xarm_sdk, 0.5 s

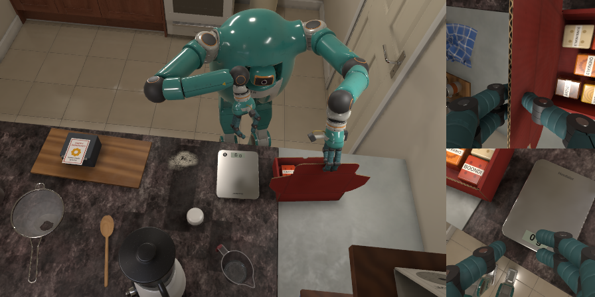R 413 -131 163, 41 12 -91, 28 -96 0, 32, tips 0 -25 146, 12 24 147, -12 24 147. L 668 75 277, 44 -5 -90, -89 14 -44, 0, tips 0 9 145, 12 -7 146, -12 -6 146. Base. Camera 1173 -420 1317, -51 13 -85, 19 98 4
right.set_servo_cartesian([412.8, -131.4, 162.9, -179.9, -25.0, 16.5])
right.set_gripper_position(217)
right.move_thumb(0.0, -25.0, 145.6)
right.move_index(11.5, 24.4, 146.8)
right.move_middle(-11.5, 24.4, 146.8)
left.set_servo_cartesian([668.0, 75.1, 276.6, -153.6, 1.0, -98.3])
left.set_gripper_position(0)
left.move_thumb(0.0, 9.1, 144.7)
left.move_index(11.5, -6.6, 145.9)
left.move_middle(-11.5, -6.3, 146.4)
base.move(0.0, 0.0, 0.0)

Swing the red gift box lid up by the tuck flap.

right.set_servo_cartesian([412.6, -130.9, 162.8, -179.9, -25.1, 16.5])
right.set_gripper_position(216)
right.move_thumb(0.0, -24.9, 145.7)
right.move_index(11.5, 24.3, 146.9)
right.move_middle(-11.5, 24.3, 146.9)
left.set_servo_cartesian([655.6, 78.1, 272.7, -133.5, 0.8, -97.9])
left.move_thumb(0.0, -6.7, 136.7)
left.move_index(11.5, 4.0, 141.1)
left.move_middle(-11.5, 6.0, 141.0)
base.move(0.0, -0.2, 0.0)
